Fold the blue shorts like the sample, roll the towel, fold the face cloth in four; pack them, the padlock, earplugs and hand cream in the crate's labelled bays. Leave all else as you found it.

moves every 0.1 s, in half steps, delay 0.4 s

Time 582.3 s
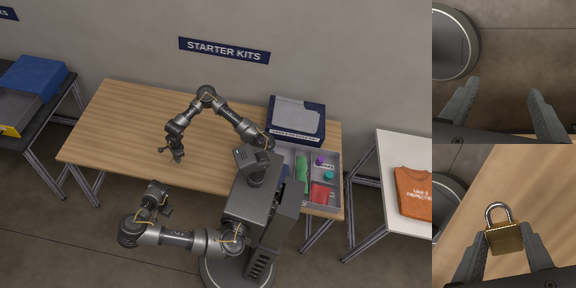C553 R456876503500600500443500582039e496784539 L443873413500600500410500545060e428777359

R502500502 B500500433
B500500429
B500500425
B500500422
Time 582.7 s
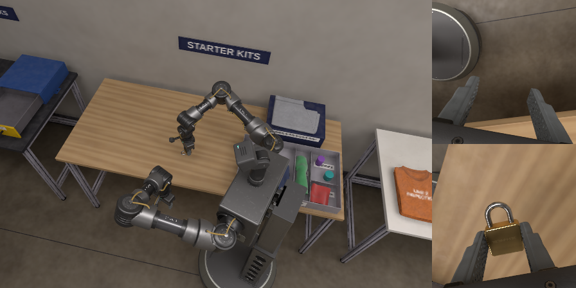C553 R475876520500600500459500591039e523784548 L446872434500600500420500560060e421777385

R502498498 B500500420
B500500416
B500500414
R502498500 B500500413
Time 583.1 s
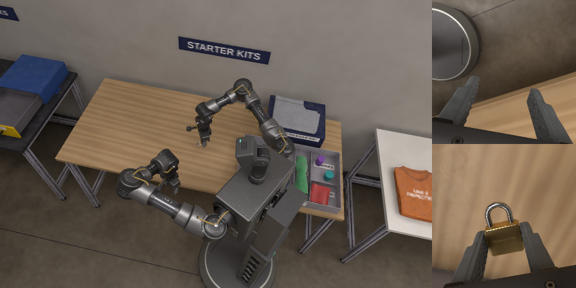C553 R500876535500600500478500598039e553784553 L454872458500600500434500575060e419777415

B500500411
B500500409
L502498500 B500500409
B500500408
